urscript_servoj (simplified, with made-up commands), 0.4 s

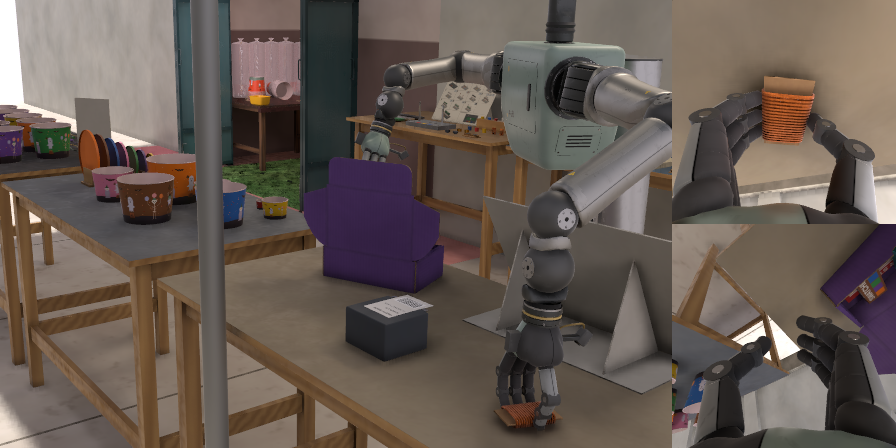R joints 94 89 -99 130 -60 -5 36, 445 -336 172, 36 25 -90, -10 97 24, 29, tips 0 -24 145, 23 23 147, 0 23 147, -23 23 147. L joints 100 92 -127 78 -59 5 -4, 342 691 25, 6 1 -100, -15 99 1, 49, tips 0 35 144, 23 -31 146, 0 -32 146, -23 -32 147. Torso joints 781. Base. Camera 797 1792 625, -13 -96 -25, -99 13 1
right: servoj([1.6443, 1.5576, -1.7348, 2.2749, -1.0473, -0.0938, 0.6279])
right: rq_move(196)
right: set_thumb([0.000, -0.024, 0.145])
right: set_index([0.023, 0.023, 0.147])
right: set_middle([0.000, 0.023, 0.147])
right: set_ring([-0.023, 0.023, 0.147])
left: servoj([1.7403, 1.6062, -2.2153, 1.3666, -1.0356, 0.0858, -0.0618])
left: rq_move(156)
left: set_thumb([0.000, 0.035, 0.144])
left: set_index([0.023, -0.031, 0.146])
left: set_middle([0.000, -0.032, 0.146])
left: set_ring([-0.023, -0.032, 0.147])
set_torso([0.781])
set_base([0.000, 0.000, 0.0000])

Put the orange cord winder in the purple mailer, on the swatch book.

right: servoj([1.6439, 1.5564, -1.7352, 2.2731, -1.0466, -0.0935, 0.6274])
right: set_index([0.023, 0.024, 0.146])
right: set_middle([0.000, 0.023, 0.146])
right: set_ring([-0.023, 0.023, 0.146])
left: servoj([1.7735, 1.5892, -2.0967, 1.5956, -1.1818, -0.0277, 0.1536])
left: rq_move(186)
left: set_thumb([0.000, 0.020, 0.141])
left: set_index([0.023, -0.024, 0.145])
left: set_middle([0.000, -0.023, 0.145])
left: set_ring([-0.023, -0.023, 0.146])
set_base([0.000, 0.000, -0.0001])
